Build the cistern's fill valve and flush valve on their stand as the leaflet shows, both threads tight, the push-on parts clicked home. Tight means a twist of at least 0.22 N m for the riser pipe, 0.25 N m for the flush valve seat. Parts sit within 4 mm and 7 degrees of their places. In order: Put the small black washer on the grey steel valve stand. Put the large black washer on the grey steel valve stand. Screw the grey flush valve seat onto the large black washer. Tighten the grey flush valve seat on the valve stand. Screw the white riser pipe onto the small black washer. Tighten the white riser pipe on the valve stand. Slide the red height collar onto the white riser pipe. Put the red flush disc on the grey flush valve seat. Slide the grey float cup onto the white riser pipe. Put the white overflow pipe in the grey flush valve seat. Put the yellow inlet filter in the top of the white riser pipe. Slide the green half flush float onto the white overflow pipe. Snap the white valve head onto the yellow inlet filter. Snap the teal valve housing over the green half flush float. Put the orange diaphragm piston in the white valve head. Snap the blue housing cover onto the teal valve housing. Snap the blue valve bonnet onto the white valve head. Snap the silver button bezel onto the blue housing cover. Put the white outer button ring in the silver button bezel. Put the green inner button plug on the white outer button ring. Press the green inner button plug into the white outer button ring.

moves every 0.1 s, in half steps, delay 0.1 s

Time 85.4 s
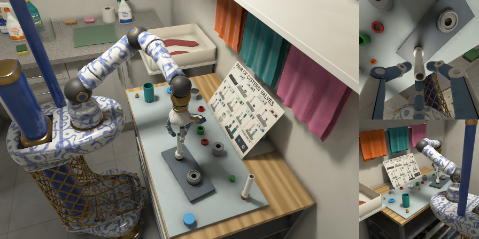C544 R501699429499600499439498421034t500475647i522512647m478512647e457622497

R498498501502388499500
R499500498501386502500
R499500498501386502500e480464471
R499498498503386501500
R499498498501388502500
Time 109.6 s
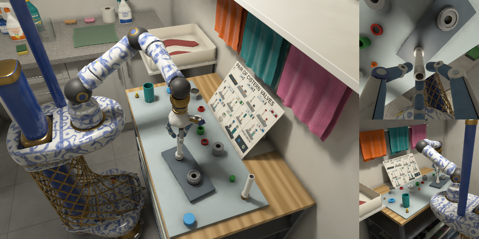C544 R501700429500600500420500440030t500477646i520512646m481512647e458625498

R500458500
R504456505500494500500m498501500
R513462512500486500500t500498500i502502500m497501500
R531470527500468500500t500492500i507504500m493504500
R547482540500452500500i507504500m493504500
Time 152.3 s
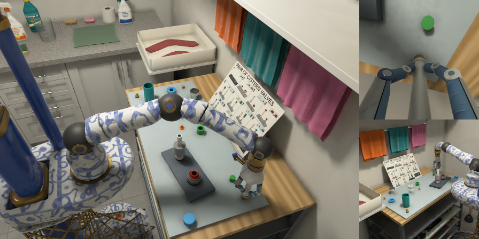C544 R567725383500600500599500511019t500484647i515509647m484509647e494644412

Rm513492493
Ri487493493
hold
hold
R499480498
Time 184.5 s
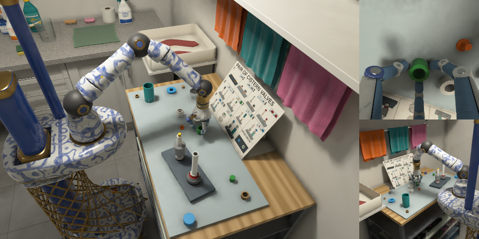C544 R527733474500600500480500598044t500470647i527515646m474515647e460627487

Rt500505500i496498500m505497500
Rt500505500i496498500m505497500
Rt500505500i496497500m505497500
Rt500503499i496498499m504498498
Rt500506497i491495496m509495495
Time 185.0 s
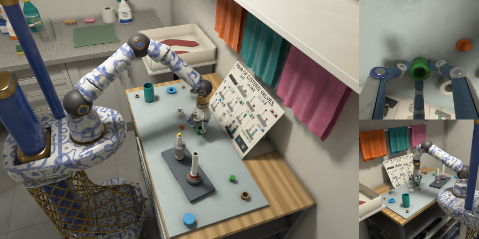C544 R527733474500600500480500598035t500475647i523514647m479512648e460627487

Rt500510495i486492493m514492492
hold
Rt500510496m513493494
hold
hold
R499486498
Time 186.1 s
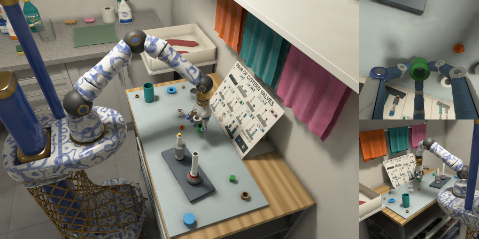C544 R526719464500600500480500598033t500476646i522513646m480511646e456619482

R494422426e486460462
R493424424e488464462
R493426424e490468461
R494426421e492474460
R494428419e494478460
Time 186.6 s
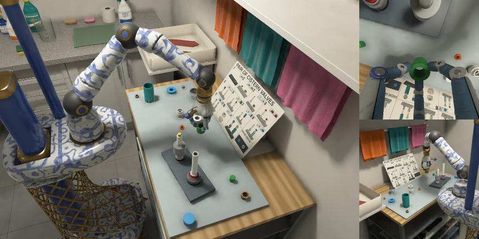C544 R525698443500600500480500598033t500476646i522513646m480511646e453609471

R494432419e495480459
R492436415e499484458
R493440411e504490458
R493450411e509496456
R493462411e511500455
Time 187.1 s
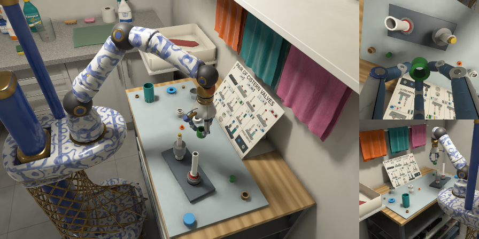C544 R523681419500600500480500598033t500476646i522513646m480511646e453605459

R494480427e512504464
R496494448e512506474
R497502469
R497504482
R498502490
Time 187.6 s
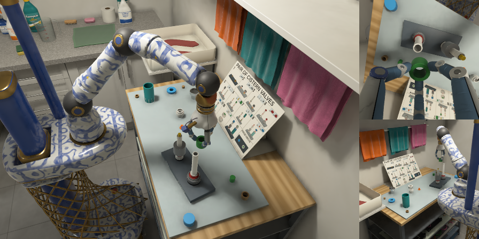C544 R521679406500600500480500598033t500476646i522513646m480511646e455606453

hold
hold
hold
R491502493
R484506485499500503500
R480508480
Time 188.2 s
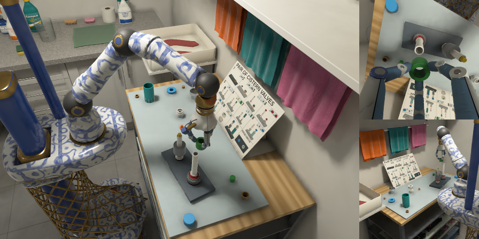C544 R520679405500600500480500598033t500476646i522513646m480511646e455606452

R480508480497500503500
R484510487i486492494m512494495
R491512493
R499512496
R499512498
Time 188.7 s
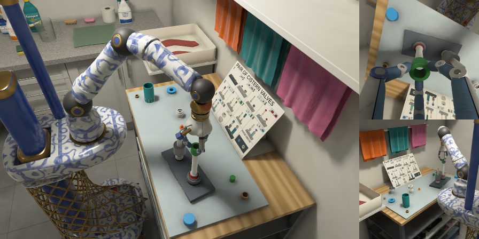C544 R516682401498600498480501598033t500476646i522513646m480511646e455605451

R500514500
R500512500
R500506500
hold
hold
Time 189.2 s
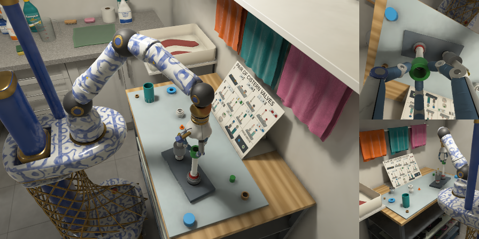C544 R516685401498600498480501598033t500476646i522513646m480511646e455606451

R500500500
R500502500
R500510500
R500520500
R500532500e511512507
R500542500
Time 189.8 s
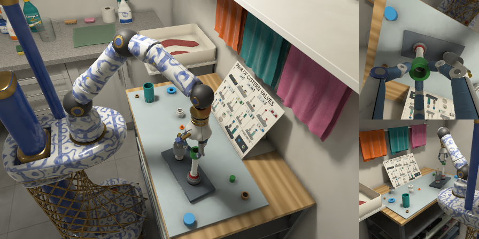C544 R516688401498600498480501598033t500476646i522513646m480511646e457607452

R500554500
R498566501
R498566501
R500560500
R500550500e518520502
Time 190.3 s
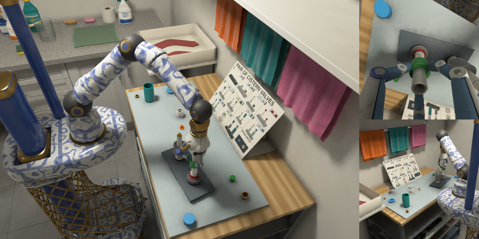C544 R516705401498600498480501598033t500476646i522513646m480512646e462612451

R500540500e515518505
R500526500
R500516500t500508497i489494495m509495497
Rt500503499i496498499m503498499
Rt500499500i501500500m499500500
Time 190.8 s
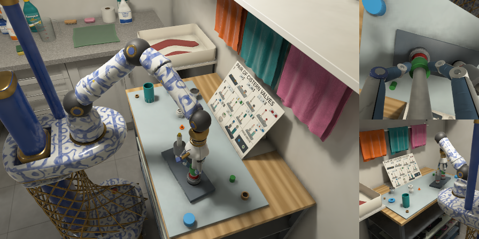C544 R516713401498600498480501598033t500476646i522513646m480512646e464615452

Rt500498500i501500500m499501500
Rt500498500i502501500m499501500
Rt500498500i502501500m498501500
Rt500496500i504502500m495503500
Rt500496500i503502500
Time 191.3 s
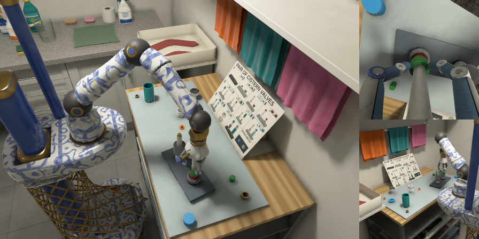C544 R516713401498600498480501598041t500472646i526515647m476513647e464615452

Rt500497500i502501500
Rt500498500m498501500
hold
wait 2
R500476500t500497500i502501500m498502500
R500450500
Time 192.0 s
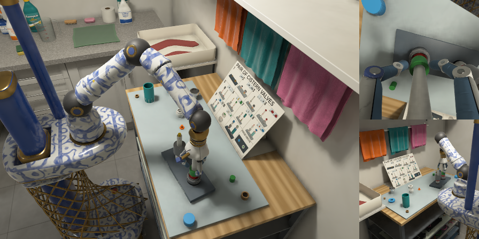C544 R516711401498600498480501598048t500468646i528516647m472516647e463614452

R498432501m498501500
R500420500
R500414500e477476502
R501414502t500497500i503502500m497501500e480480503
R499426513e479480506
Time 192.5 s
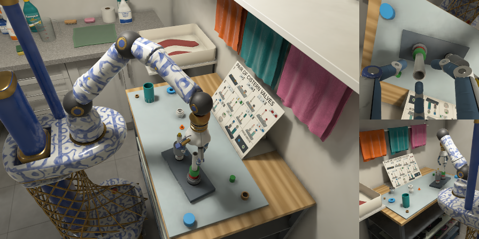C544 R516689401499600498480502598054t500465646i530517647m470517647e456607452

R495442532t500498500e475478513
R491464563m499501500e466476530
R488484590e460476542
R486502601e460478547
R485516604502500499500e461482544
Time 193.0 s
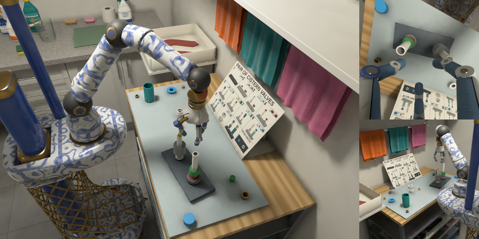C544 R514681420499600498480502598058t500463646i532519647m468518647e446600461

R484528602e466488540
R486532599e472494538
R487536599e475498537
R487540597502500499500e480502537
R486544595
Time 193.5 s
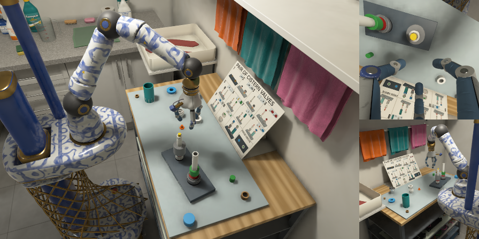C544 R510691447499600499480501598058t500463646i532519647m468518647e438599472

R485548593
R487550592502500499500
R488552590e494516541
R488554590e495522544
R487554590502498499500e495524544
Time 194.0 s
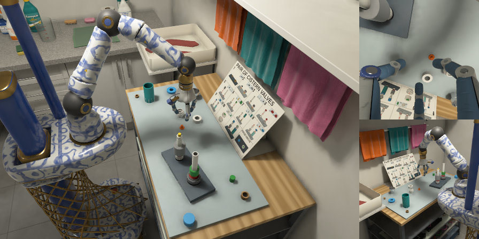C544 R506705473499600499480501598058t500463646i532519647m468518647e436603484

R486554588
R488554588
R490552587
R488546583501500497500e494532543
R489532568e492526535
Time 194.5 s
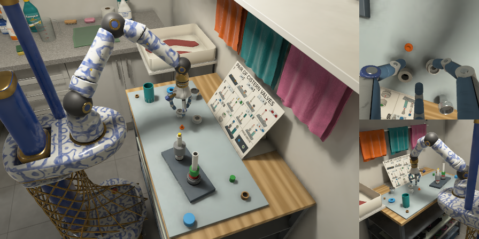C544 R503719497500600499480500598058t500463646i532519647m468518647e435611496

R492520548
R496512529
R498506518
hold
hold
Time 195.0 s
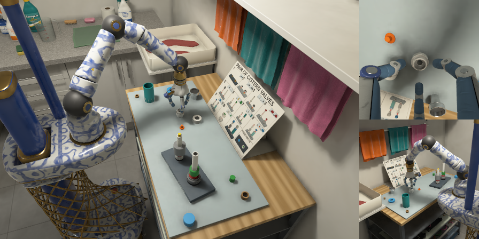C544 R501723505500600500480500598058t500463646i532519647m468518647e434614499

R500498500
hold
R500502500
R499518498
R499536498
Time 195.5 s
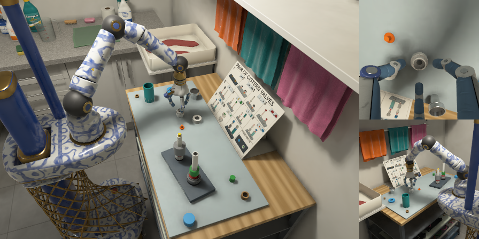C544 R501724505500600500480500598058t500463646i532519647m468518647e435615500

R499544498
R497540499
R499530498
R500520500
Re501508508
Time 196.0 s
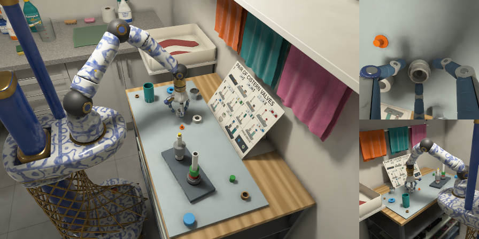C544 R501734505500600500480500598058t500463646i532519647m468518647e439619501

hold
hold
R500500500t500502500i497498500m503498500
Rt500505500i495497500m505497500
hold
Rt500505500i495497500m505497500
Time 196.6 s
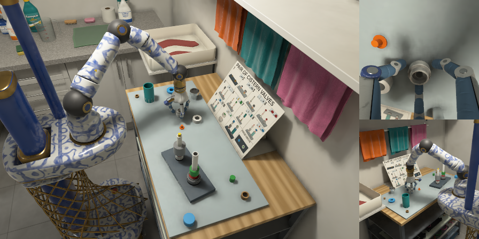C544 R501734505500600500480500598051t500466646i529517647m471517647e438620502

Rt500505500i495497500m505497500
Rt500505500i495497500m505497500
Rt500505500i495497500m505497500
Rt500505500i499500500m501500500
Rt500507498i490494496m511494496
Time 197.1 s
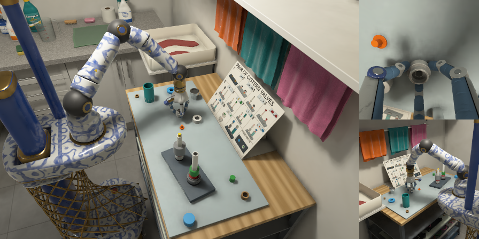C544 R501734505500600500480500598039t500473647i524514647m476514647e438619502

Rt500514494i480488490m521488490
Rt500520490i472483483m528483483
Rm527485484
Ri473485484m526486485
hold
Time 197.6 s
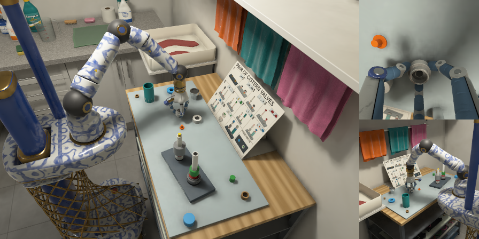C544 R501734505500600500480500598035t500475646i523513646m478512646e438620502

hold
R501486497
R501470491
R500454472
R503442452
R505434434
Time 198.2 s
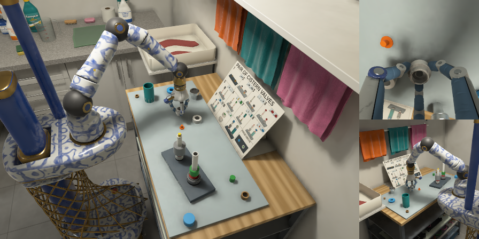C544 R501726501501600500480500598035t500475646i523513646m478512646e436613497

R506430425e489458459
R507430421e489462459
R506432419e490464457
R505434417
R505436417
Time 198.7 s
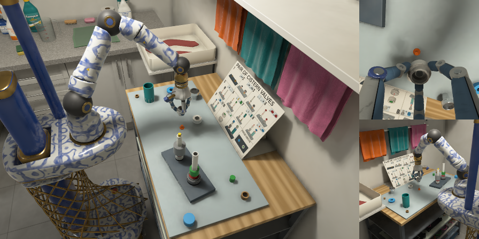C544 R503707480501600501479500598035t500475646i523513646m478512646e433602484

R507440414
R508444412
R507446410499500503500e502486465
R507450410e505492468
R507456410e509492467
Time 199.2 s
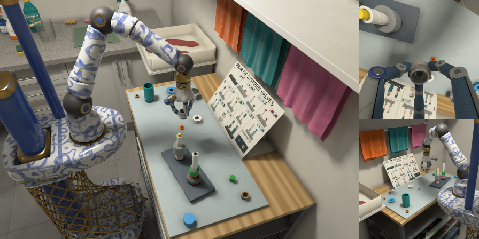C544 R505691455500600500479500598035t500475646i523513646m478512646e433596472

R506462412e512494468
R505474432e513498476
R503482452e510500486
R502490470
R502494482
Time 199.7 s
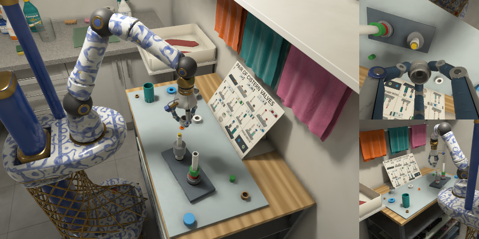C544 R506684437500600500479500598035t500475646i523513646m478512646e436595466

hold
hold
R500500500
hold
R499500498
R490502491i472486484m526487485
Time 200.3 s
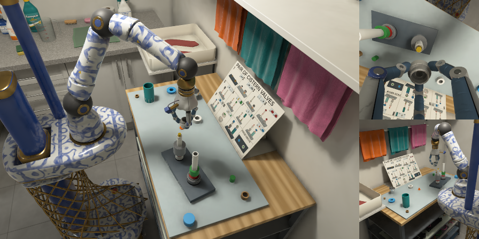C544 R506683435500600500479500598035t500475646i523513646m478512646e436595466

R483504483
R477506479
R478510480
R484510485
R490512491
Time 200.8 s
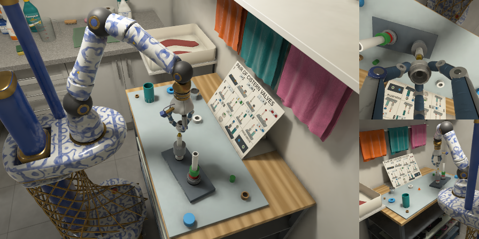C544 R502685430500600500479500598035t500475646i523513646m478513646e433593463

R496516495
R499520498
R500520500
R501518502
R500516500
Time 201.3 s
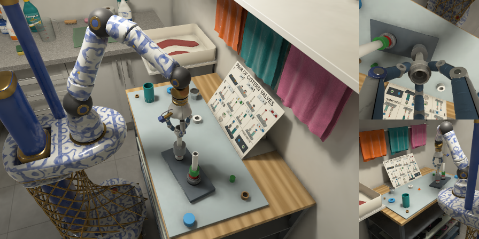C544 R501690429500600500479500598035t500475646i523513646m478513646e435594464

R500514500
hold
R500502500
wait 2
R500508500t501528485i462479473m537482474
R500516500t501532480i458476465m541479467
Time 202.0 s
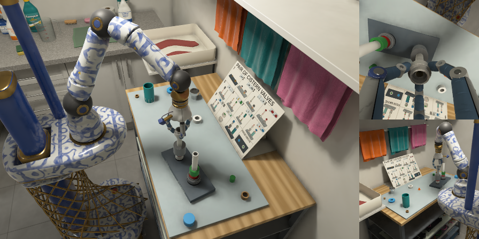C544 R501692429500600500479500598035t500475646i523513646m478513646e436595464

R500520500t501533480i457476464
R500520500m541478467
R499524503t501531481i457476465e512510510
R499528503i458475465m540476466
R499528503
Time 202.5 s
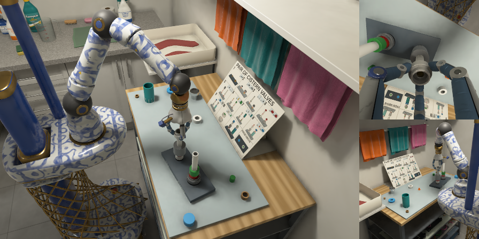C544 R501695429500600500479500598034t500476644i523514646m479513645e438596465

R500530500
R500530500i458476468m540477468
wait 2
R499518503
R498506501
R498500501
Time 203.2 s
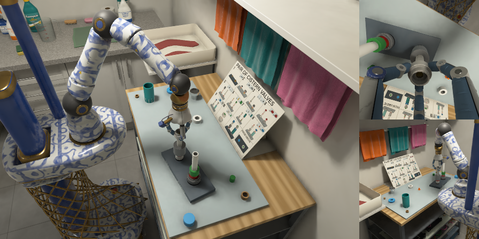C544 R501695429500600500479500598034t500475644i523513645m479512645e438596465

R500496500
R500496500
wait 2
Rt500518492i475486487m523487487
Rt500499500i499500500m501500500
Ri501500500m499500500
Rt500499500i501501500m499500500
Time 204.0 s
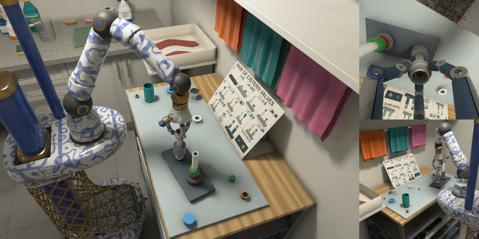C544 R501695429500600500479500598038t500473645i525514646m478513646e437596465

Rt500499500i501501500m499500500
Rt500498500i501501500m499501500
Rt500497499i502501499m498501499
hold
Rt500499500i502501500m496502500
Rt500498502i502501501m496503501
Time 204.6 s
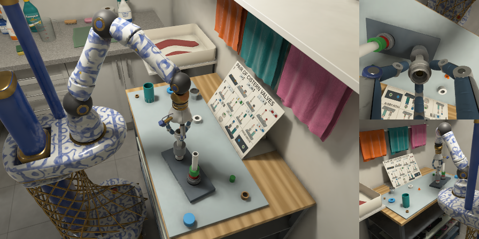C544 R501695429500600500479500598045t500470644i528515646m475514645e437596465

Rt500497502i502501501
Rm498502501
Ri501501500
Rm499500500
Rm499500500
R500488500t500497500i502502500m497501500
R500466500
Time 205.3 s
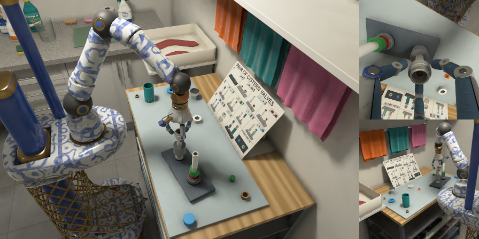C544 R501694429500600500479500598052t500466646i530517646m470517646e437595464

R498448505
R494440513i501500500
R487448535t500494500i505502500m495503500e458482501
R475462565t500492500i506503500m494504500e446480503
R466478587e439480497
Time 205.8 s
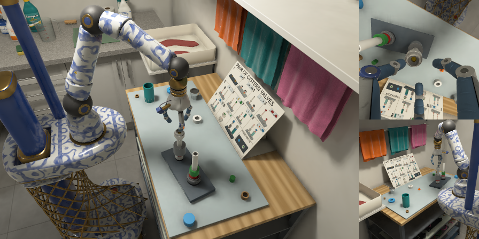C544 R498680438500600500479500598064t500459646i535520646m465520647e425590463

R463492595i503502500m497502500e443482491
R463502597e451486488
R461508597e460488489
R461512597e469492492
R463514595e478496498
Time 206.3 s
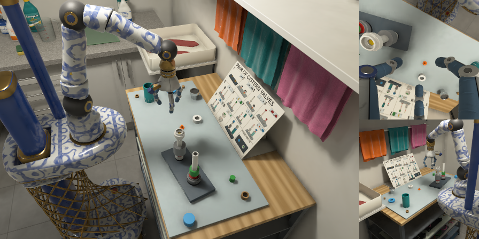C544 R487681464500600499479501598071t500456646i537521646m463522646e412586460

R463518595502500499500e482498504
R463520595e486500514
R461520596e490504525
R463522595
R463524595503500501500
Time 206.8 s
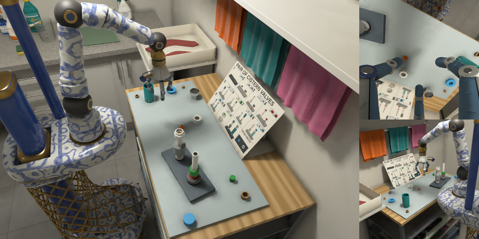C544 R476686491500600499480501598071t500456646i537521646m463522646e409587466

R464526592
R464528592
R464530592e487520556
R464532592e486524561
R465536590e487526558
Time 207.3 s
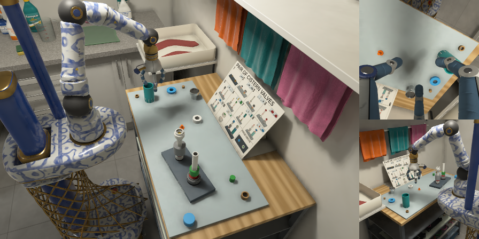C544 R466694516500600499480501598071t500456646i537521646m463522646e406592481

R466538587e489528557
R467538585e490530555
R473536570e491528546
R481530547
R490520529
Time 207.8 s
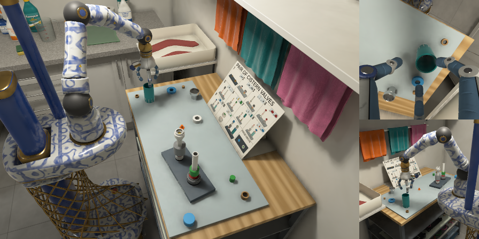C544 R458704537500600499480501598071t500456646i537521646m463522646e403600495

R494512519
R497508510
R499502503
hold
hold
